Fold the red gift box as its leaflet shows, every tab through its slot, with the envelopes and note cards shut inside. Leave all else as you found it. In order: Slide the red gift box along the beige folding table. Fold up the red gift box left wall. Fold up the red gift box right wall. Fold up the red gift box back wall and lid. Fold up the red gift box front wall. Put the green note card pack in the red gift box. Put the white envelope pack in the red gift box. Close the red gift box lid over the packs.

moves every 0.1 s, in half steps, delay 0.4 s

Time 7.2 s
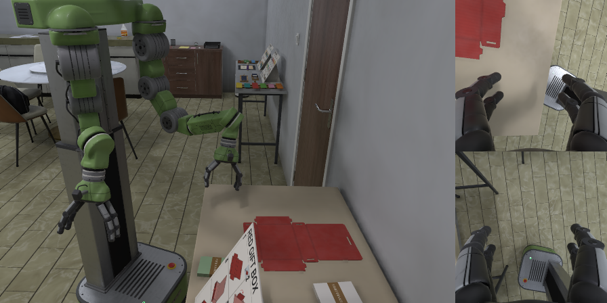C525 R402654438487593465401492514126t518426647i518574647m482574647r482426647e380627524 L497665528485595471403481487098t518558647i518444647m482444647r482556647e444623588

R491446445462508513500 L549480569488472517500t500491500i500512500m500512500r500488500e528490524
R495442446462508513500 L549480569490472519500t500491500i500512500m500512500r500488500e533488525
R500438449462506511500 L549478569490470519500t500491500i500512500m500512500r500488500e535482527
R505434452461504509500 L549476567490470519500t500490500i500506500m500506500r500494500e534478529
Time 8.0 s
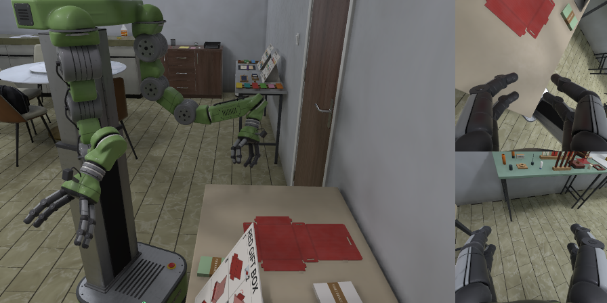C525 R397631412464559428407486535126t518426647i518574647m482574647r482426647e383630516 L519656557478582447427450454050t518538647i518472647m482472647r482528647e456617600

R530426470462494505500e511500485 L547478567490470519500t500497499i500502499m500502499r500498499e540472538
R537426475462492505500e511502485 L547480567490470519500t500499501i500493502m500493502r500506502e540472538
R542424478462490505500e511502485 L547478567490470517500i500490503m500490503r500510503e538472540
R545422481462488505500e511502487 L547478567490470517500e537470543
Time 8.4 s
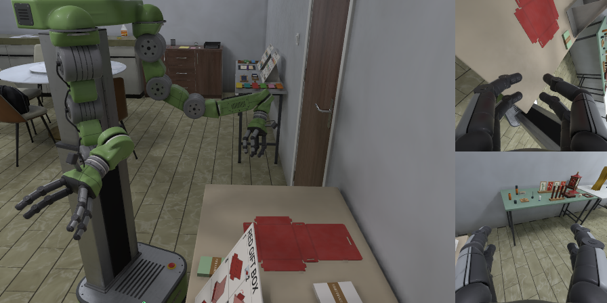C525 R401615403461534414408492538126t518426647i518574647m482574647r482426647e385630512 L529651571480574435446437444031t518527646i518479646m482479646r482521646e464612607

R548424487462486505500e512502489 L544478566490470517500e537470543
R555426491464484504500e505500495 L547476567490470517500e537468545
R561430496466480504500 L547476567490470517500
R566432501466478504500 L541478562490472517500
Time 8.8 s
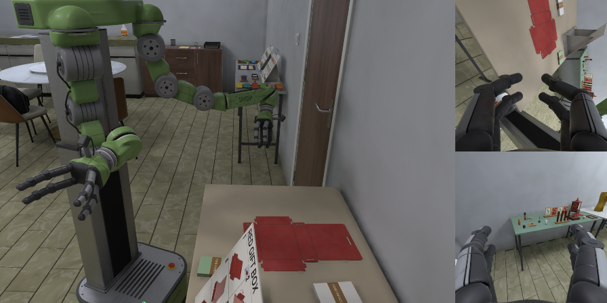C525 R410598397466508406406498534126t518426647i518574647m482574647r482426647e388630509 L540646586486565426469426440031t518524646i518477646m482477646r482523646e472606615

R573434505468476503500 L523488538494482510500
R576440507470474505500 L507494513
R578446510472472504500 L498498499502498500500
R583452513476468502500 L497496497
